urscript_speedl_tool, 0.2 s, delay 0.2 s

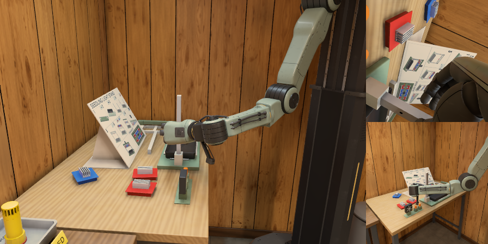R -15 340 1028, 4 28 96, -100 5 2, 27, tips 19 33 148, 27 79 150, 5 79 150, -17 80 145. Base. Camera 489, 0 27 96, 100 -1 0

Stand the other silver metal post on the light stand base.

speedl(in_tool([0.006, -0.158, -0.011, 0.13, 0.45, -0.10]), a=5)
rq_move(182)
set_thumb([0.000, 0.000, 0.000])
set_index([0.000, 0.000, 0.000])
set_middle([0.000, 0.000, 0.000])
set_ring([0.000, 0.000, 0.000])
set_base([0.000, 0.000, 0.00])
